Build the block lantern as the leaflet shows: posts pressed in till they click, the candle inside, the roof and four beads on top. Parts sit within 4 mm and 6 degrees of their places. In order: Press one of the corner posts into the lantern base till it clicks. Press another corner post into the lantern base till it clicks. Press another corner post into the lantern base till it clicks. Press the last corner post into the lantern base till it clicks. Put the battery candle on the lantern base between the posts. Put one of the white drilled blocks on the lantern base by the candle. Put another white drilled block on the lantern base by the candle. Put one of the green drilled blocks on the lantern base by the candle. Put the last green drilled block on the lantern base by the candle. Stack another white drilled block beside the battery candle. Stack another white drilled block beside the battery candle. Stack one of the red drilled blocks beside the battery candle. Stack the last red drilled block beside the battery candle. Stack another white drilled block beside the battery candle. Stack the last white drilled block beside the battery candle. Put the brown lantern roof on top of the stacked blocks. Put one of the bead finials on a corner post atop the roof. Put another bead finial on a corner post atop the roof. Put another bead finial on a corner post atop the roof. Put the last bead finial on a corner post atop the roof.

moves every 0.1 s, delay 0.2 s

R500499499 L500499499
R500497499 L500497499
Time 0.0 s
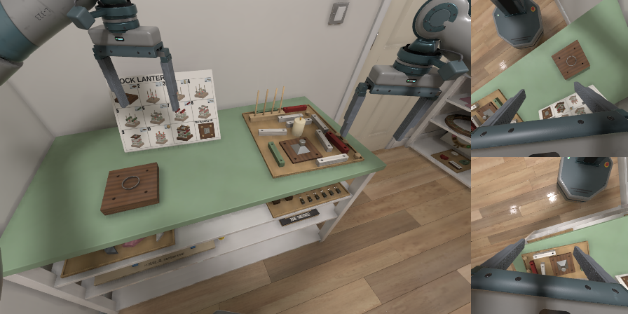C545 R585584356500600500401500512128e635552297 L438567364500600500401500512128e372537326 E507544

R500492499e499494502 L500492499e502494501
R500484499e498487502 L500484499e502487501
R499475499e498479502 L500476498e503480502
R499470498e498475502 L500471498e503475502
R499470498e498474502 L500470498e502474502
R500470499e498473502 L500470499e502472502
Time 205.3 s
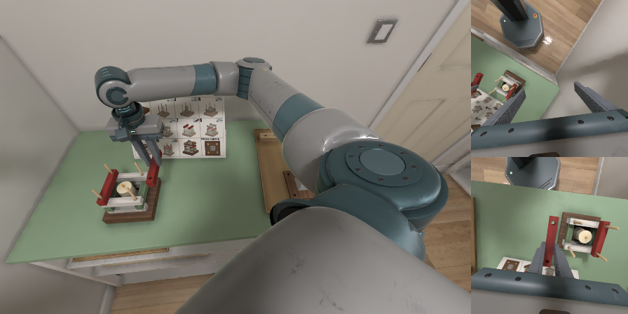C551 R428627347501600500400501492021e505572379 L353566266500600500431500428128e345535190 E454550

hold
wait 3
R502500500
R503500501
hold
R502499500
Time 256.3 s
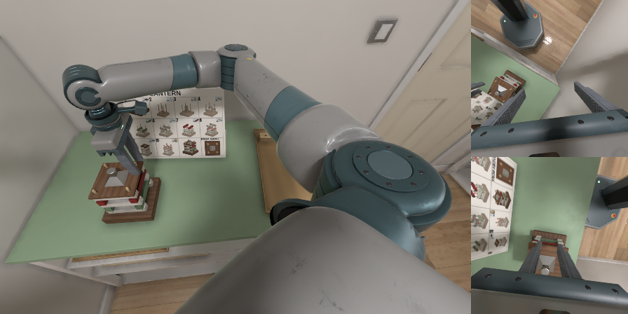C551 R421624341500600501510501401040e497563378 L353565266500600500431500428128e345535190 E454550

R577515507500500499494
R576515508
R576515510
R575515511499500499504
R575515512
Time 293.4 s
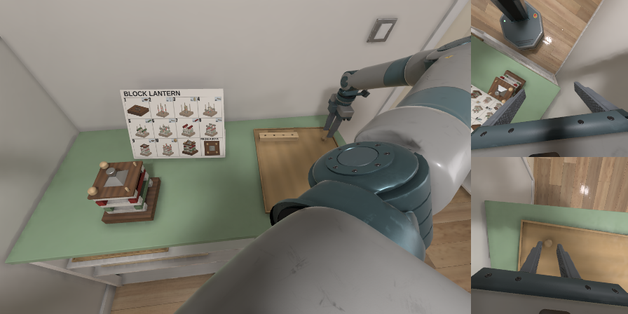C551 R603665422500600500505500400038e611549351 L352565266500600500431500428128e344535190 E454550

R500523499
R501514499
hold
hold
R500499498500500500462
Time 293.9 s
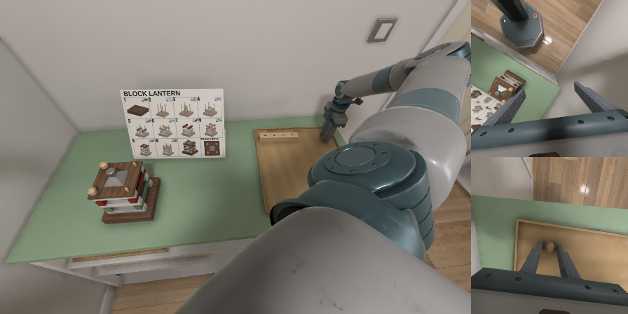C551 R603674423501600499505499400038e606555355 L352565266500600500431500428128e344535190 E454550

R500499498
hold
hold
R500499499
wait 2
R500489499
R498478498
R491464495
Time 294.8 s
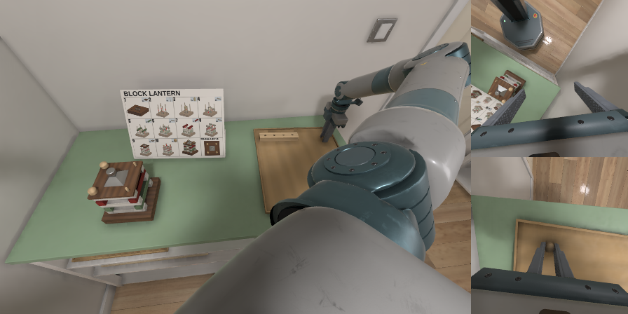C551 R603675423501600499505499400022e606555356 L352565266500600500431500428128e344535190 E454550

R481457489
R465461481
R450471473e514485484
R440480468e510491488
R435485466500500501500
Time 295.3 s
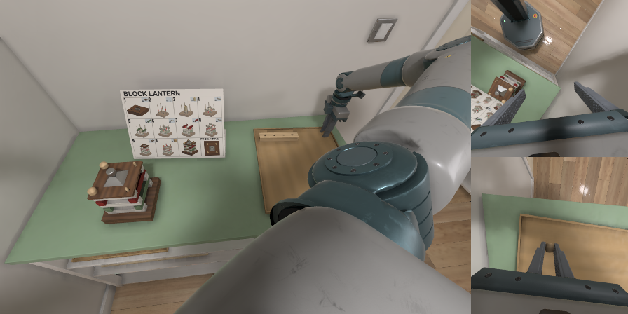C551 R598663420501600500505500400022e611549350 L352565266500600500431500428128e344535190 E454550

R434486465
R433486464
R433486463
R433486464
R433486464
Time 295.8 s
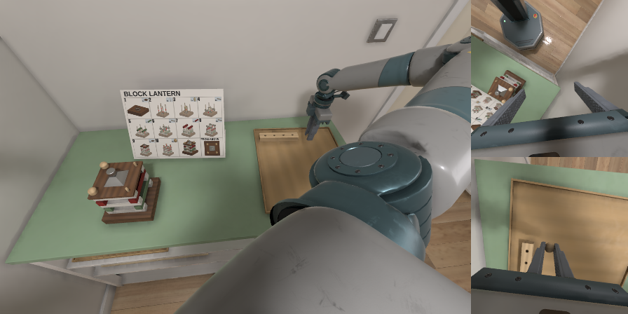C551 R574657408501600500505500400022e614545347 L352566266500600499431500428128e344535190 E454550

R434487464
R434487464
R434487465
R433486464
R433486464
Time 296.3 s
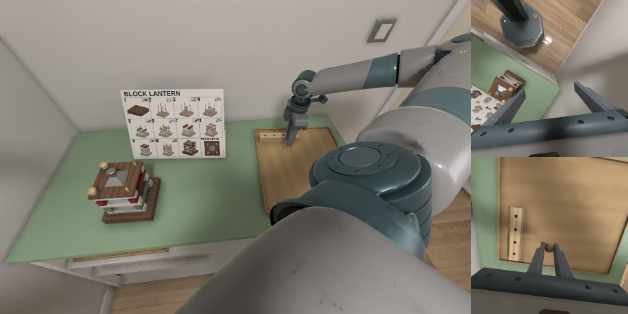C551 R547652394501600500505500400022e611548351 L352566266500600500431500428128e344535190 E454550

R433486464
R434487464
R434487464
R434487464e448526534
R434486465
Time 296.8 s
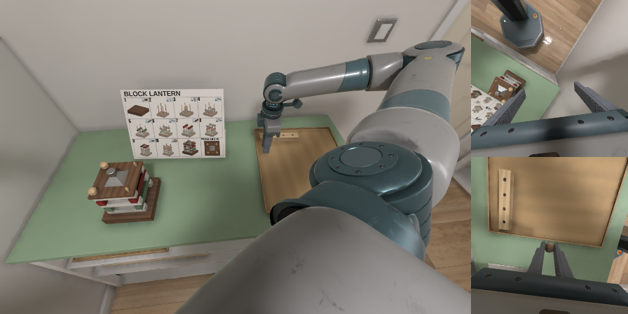C551 R521647380500600500505500400022e600556361 L353566266500600500431500428128e344535190 E454550

R434486465
R434486465
R434487464
R434487464
R434486464
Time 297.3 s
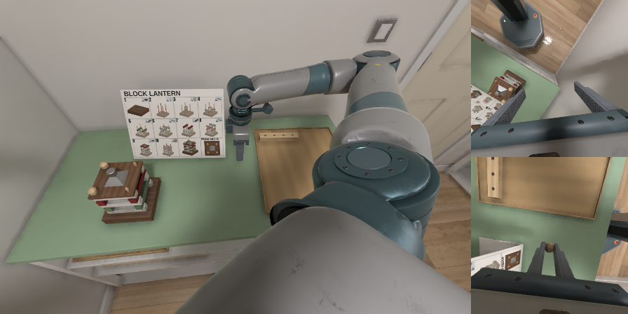C551 R495642366500600500505500400022e579566373 L353566266500600500431500428128e344535190 E454550

R434486464
R433486464e414511513
R433487464
R434487464
R434486464
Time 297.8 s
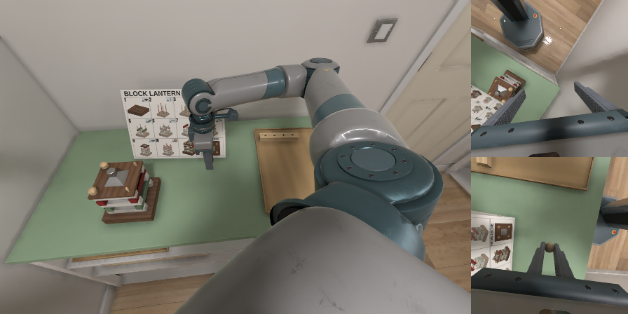C551 R469637353501600500505500400022e549573381 L353566266500600500431500428128e344535190 E454550

R434486464
R434487465
R435487465
R440488468
R448489471
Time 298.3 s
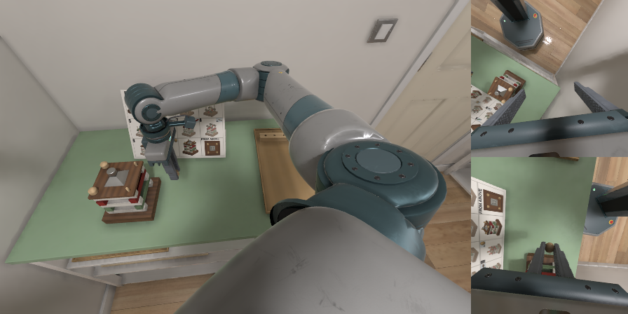C551 R443632339501600500505500400022e516575381 L353566266500600500431500428128e345535190 E454550

R460491478
R473493484
R485496491
hold
hold
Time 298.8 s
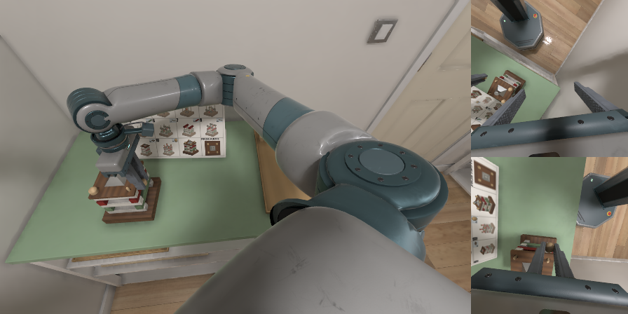C551 R423629328501600500505500400022e493574374 L353566266500600500431500428128e345535190 E454550

R500499499500500500500
hold
hold
hold
hold
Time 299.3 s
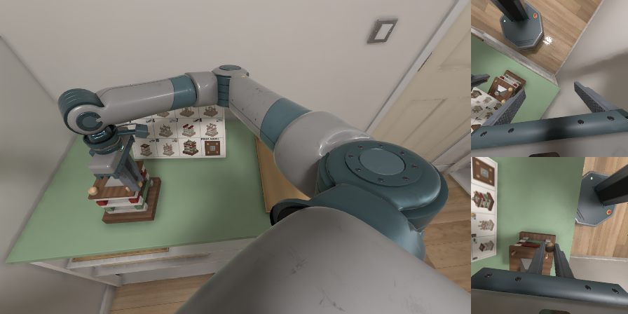C551 R421628327501600500505500400022e491574373 L353566266500600500431500428128e345535190 E454550

hold
R502499500
R503499501
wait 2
R502500500
hold
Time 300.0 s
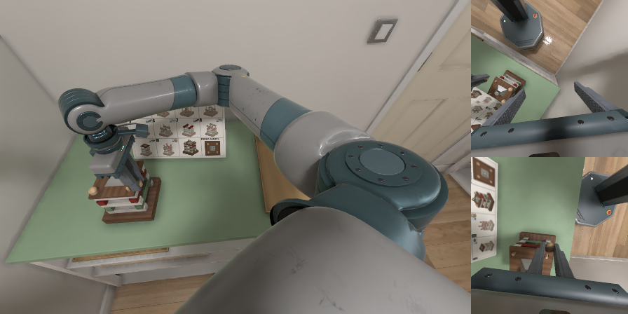C551 R421628327501600500505500400022e491574373 L353566266500600500431500428128e345535190 E454550

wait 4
R492499500
R482500500
R473501499
R471502499
R477505500501500501500
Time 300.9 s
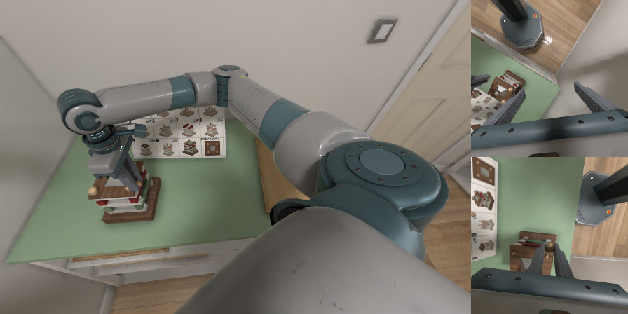C551 R419629327501600500505500400022e489574373 L353565266500600500431500428128e345535190 E454550

R486507500
R494509501
R499508500
R501506500
hold
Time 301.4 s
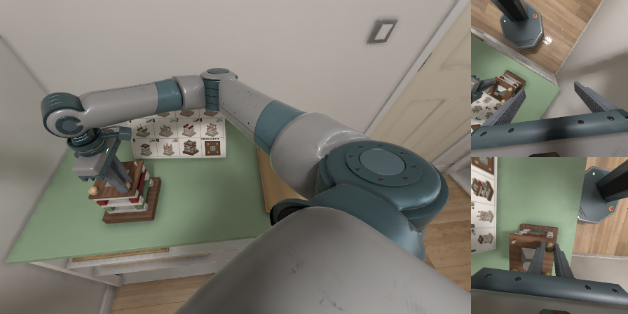C551 R411631327501600501505500400022e484575370 L353566266500600500431500428128e345535190 E454550

hold
hold
hold
R501502499
R501504499
R501507499
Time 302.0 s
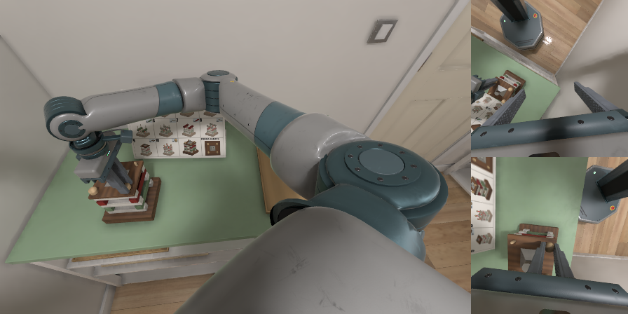C551 R411633327500600501505501400022e484576369 L353566266500600500431500428128e345535190 E454550

R501507500
R501505500
hold
hold
R501501500500500500515
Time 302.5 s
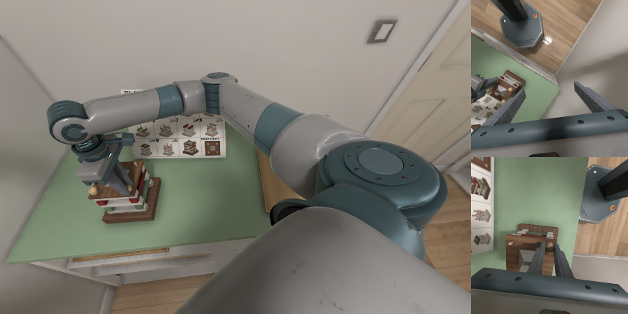C551 R411635327500600500505500400022e484577369 L353566266500600500431500428128e345535190 E454550

R501501500500500500509
R501498500
R502489500
R504479500
R514472500e506483507
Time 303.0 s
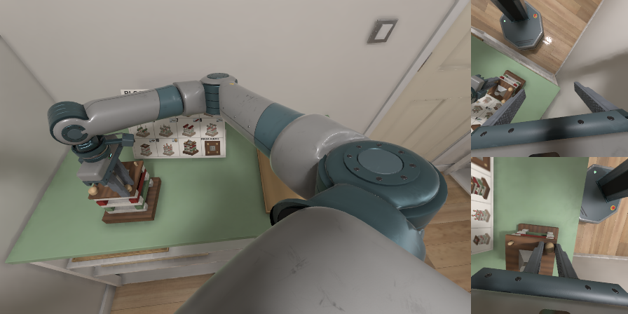C551 R411636327501600500505500400031e484578369 L353566266500600500431500428128e345535190 E454550

R527471501500500500503e516478513
R545482503e532482519
R560496505
R569507507
R573512509
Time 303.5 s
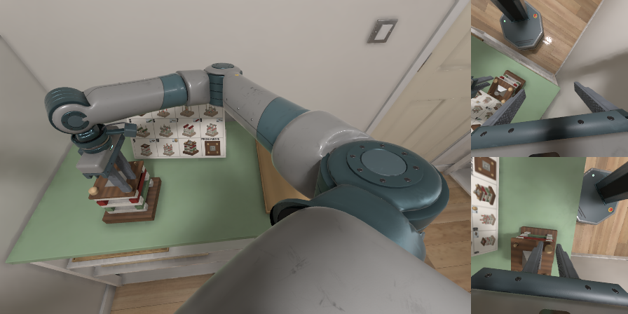C551 R417627328500600501505501400034e488572373 L353566266500600500431500428128e345535190 E454550

R574515511
R574516513
R573516517
R572516520
R570515523
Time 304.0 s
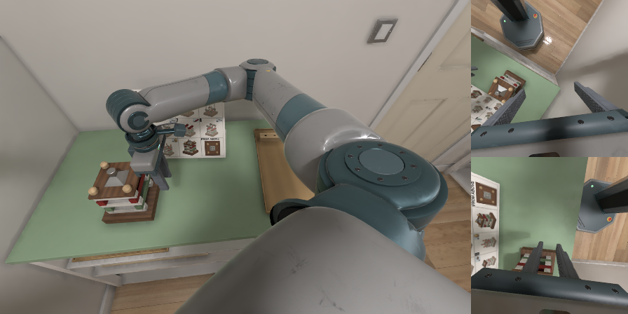C551 R444631332500600501505501400034e512574380 L353566266500600500431500428128e345535190 E454550

R570515525
R570514526
R570513526
R570512525
R570511524
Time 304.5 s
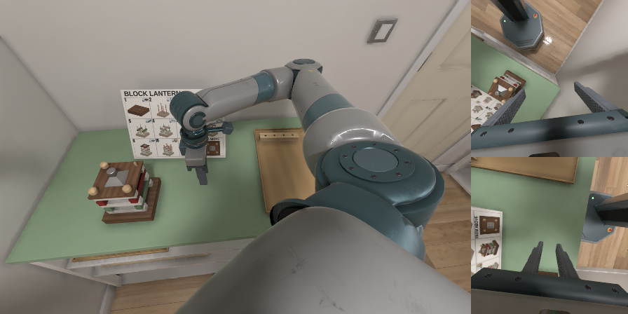C551 R471638341500600500505500400034e545574382 L353566266500600500431500428128e345535190 E454550

R570510523
R571509520
R572509517
R573509514
R574509511
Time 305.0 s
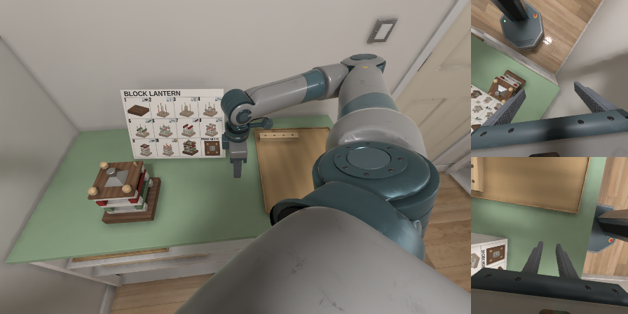C551 R498642351500600500505500400034e580566373 L353566266500600500431500428128e344535190 E454550

R574508507
R574508504e558460448
R574508500
R574508496
R574508493
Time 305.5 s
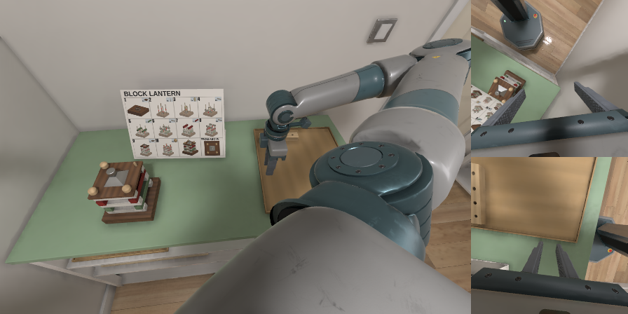C551 R527646356500600500505500400034e607551355 L353566266500600500431500428128e344535190 E454550

R574508489
R573508486e527460447
R572509482e522463449
R572510479e518468450
R570511475
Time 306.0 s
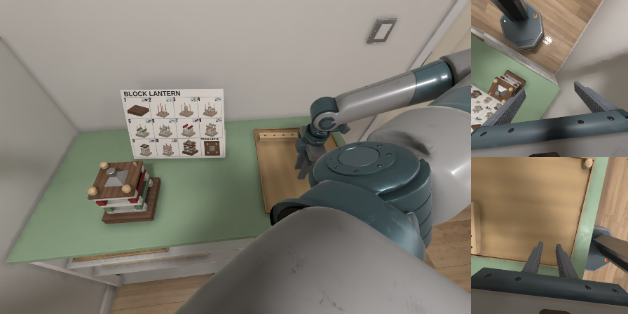C551 R556650354500600500505500400034e623535333 L352566266500600500431500428128e344535191 E454550

R570511473
R568512470e507475462
R568513470e505478467
R568514471500500499500e503482473
R568515475e501484482
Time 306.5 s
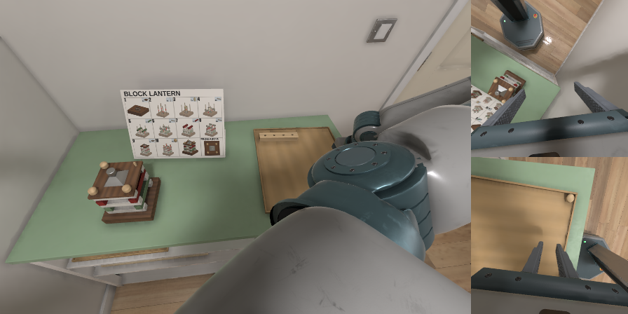C551 R583655345500600500505500400034e628522315 L352565266500600500431500428128e344535191 E454550

R564514482e498487493
R558512488e495490503
R545508493e494492509
R532505497e495495509
R519502499
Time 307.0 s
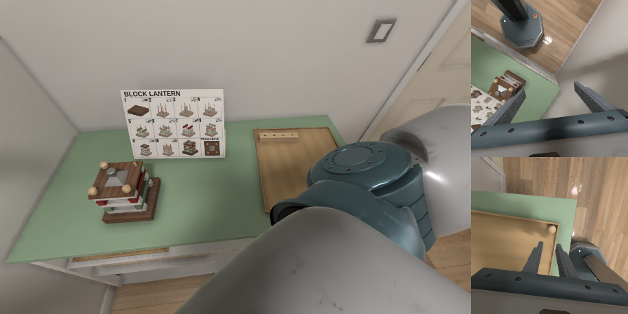C551 R609661337500600500505500400034e629516308 L352566267500600500431500428128e344535191 E454550

hold
hold
hold
hold
hold
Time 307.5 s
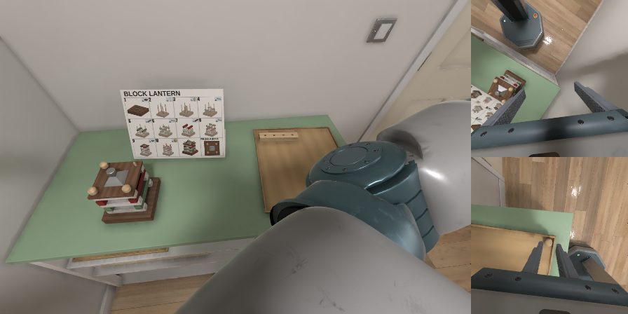C551 R617662336501600500505500400034e627515311 L352565267500600500431500428128e344535191 E454550

hold
hold
hold
R499499498
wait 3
R499506500500500501500
R498514501
R498522502
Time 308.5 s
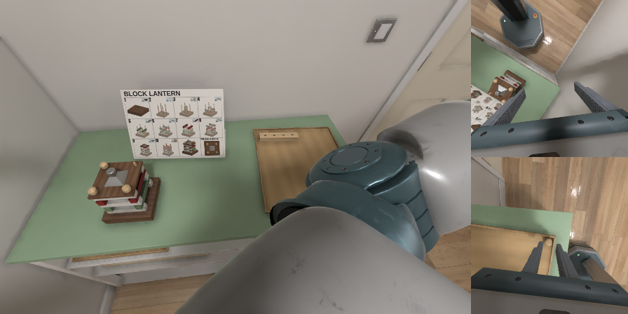C551 R617662336501600500505500400034e627515310 L352565267500600500431500428128e344535191 E454550

R499525501
R500524501
R501519499
R500512499
R500506499
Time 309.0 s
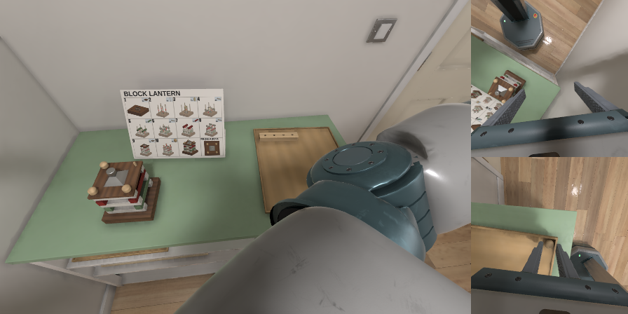C551 R616670336500600500505500400034e629522313 L352565266500600500431500428128e344535191 E454550

hold
R500500499500500500466
hold
hold
hold
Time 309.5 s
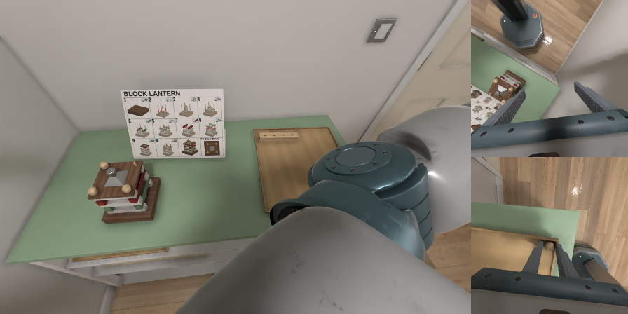C551 R616673336500600500505500400022e630525314 L352565266500600500431500428128e344535191 E454550

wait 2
R500489499e499491496
R499478499e497481493
R492465499e494470490
R482458501e492466488
R463462505e495477489
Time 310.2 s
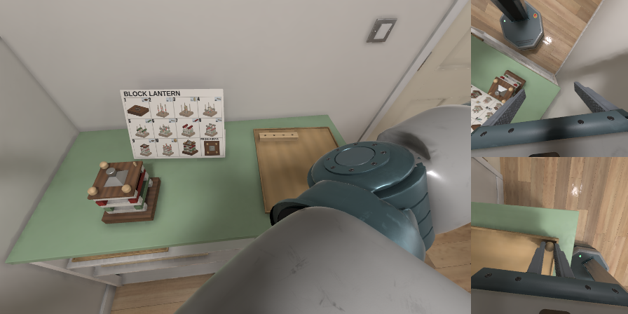C551 R616671337500600500505500400022e629523313 L352565266500600500431500428128e344535191 E454550

R447471510e499492494
R436480515e501507504
R432484519e501515513
R431486521e499520522
R431486522e497523528
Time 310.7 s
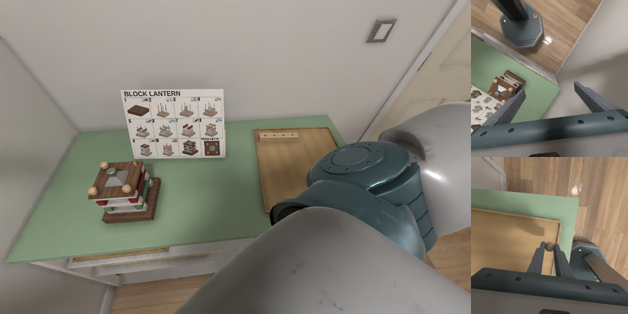C551 R602658339500600500505500400022e628516310 L352566267500600500431500428128e344535191 E454550

R430486522e495526534
R430486521e491531539
R430487519e488533543
R429488518e485536547
R429488516
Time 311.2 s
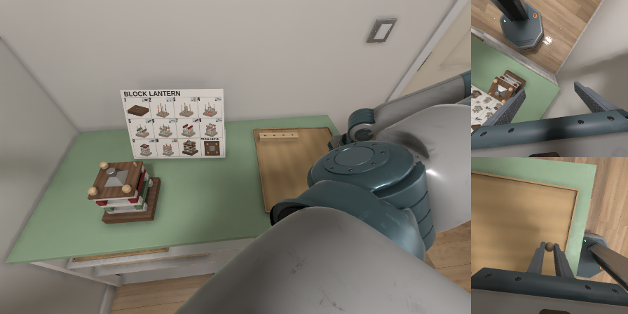C551 R575653348500600500505500400022e627525321 L352566266500600500431500428128e344535191 E454550

R428488514
R428488511
R427488508
R426488505
R426488502
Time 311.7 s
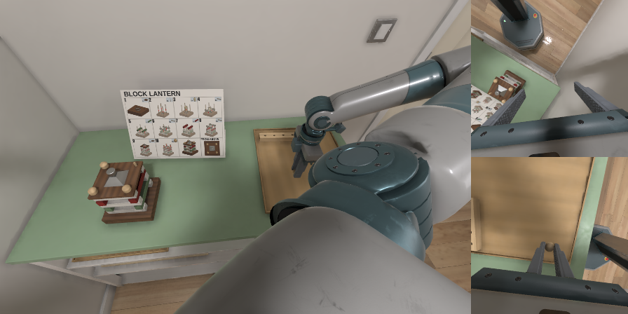C551 R547649354500600500505500400022e619539340 L352566266500600500431500428128e344535191 E454550

R427488500
R427488498
R427488495
R426488493e425537545
R427487492e420531541
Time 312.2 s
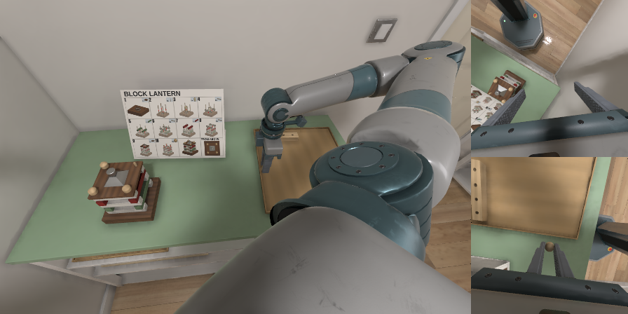C551 R518644356500600500505500400022e600556361 L353566266500600500431500428128e344535190 E454550

R427486491
R427486490
R427486490
R427486491
R427485492
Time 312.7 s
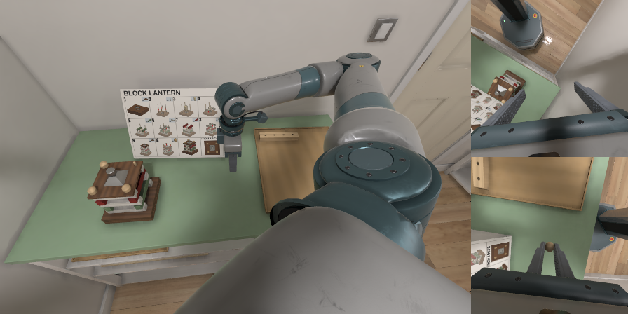C551 R489639353500600500505500400022e570568377 L353565266500600500431500428128e344535190 E454550

R427485494
R427485496501500500500
R428485499
R428485500
R428485502
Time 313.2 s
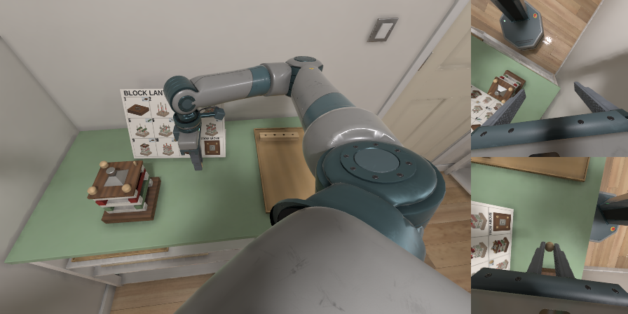C551 R460634351501600500505500400022e538573382 L353565266500600500431500428128e345535190 E454550

R428486503
R434487504
R442489503
R456491503
R469494502e471493492
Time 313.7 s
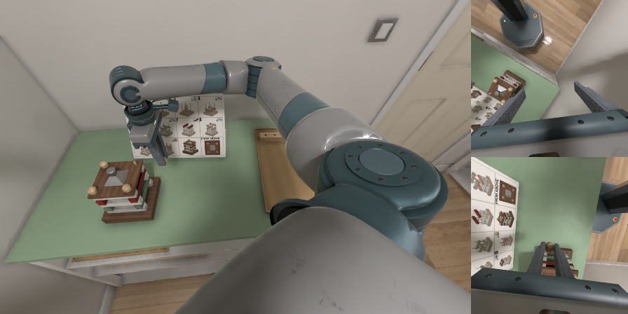C551 R432628351502600500505500400022e510572380 L353565266500600500431500428128e345535190 E454550

R483496502
hold
hold
hold
hold
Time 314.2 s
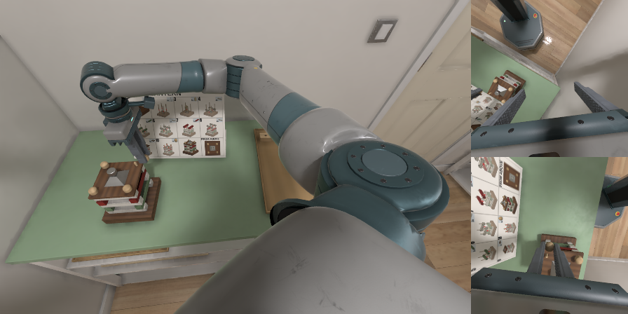C551 R419627352501600501505501400022e499570377 L353566266500600500431500428128e345535190 E454550

hold
hold
R502499500
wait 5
R492500499
R483501499499500500500
R474502499
R472503499
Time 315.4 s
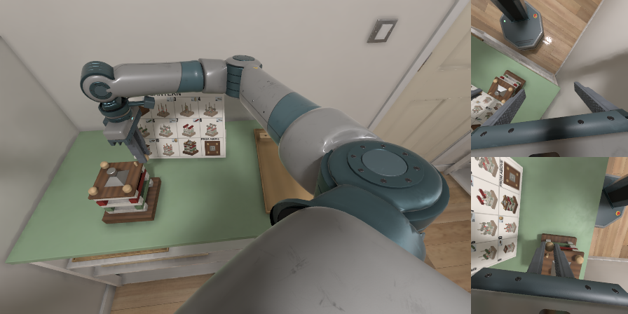C551 R419627352501600501505501400022e499570377 L353566266500600500431500428128e345535190 E454550

R478505499
R487508499
R495509499
R499509500
R501506500500500501500
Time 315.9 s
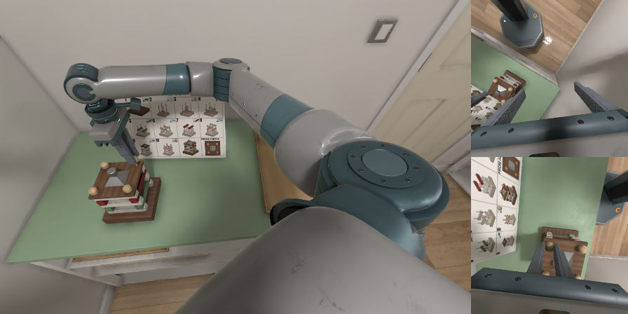C551 R410629352501600499505499400022e491571374 L353566266500600500431500428128e345535190 E454550

R501503500
hold
hold
hold
R501502500
